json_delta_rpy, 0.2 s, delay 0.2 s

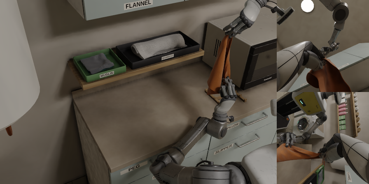R 628 -64 482, 34 55 -77, -85 52 -1, 0, tips 18 48 133, 27 54 136, 8 53 137, -12 51 132. L 602 -71 261, 78 -7 62, 62 15 -77, 0, tips 19 -54 130, 24 -62 137, 5 -53 133, -11 -46 60. Base. Camera -330 543 996, 78 -18 -61, -23 -97 -1

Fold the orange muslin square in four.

{}
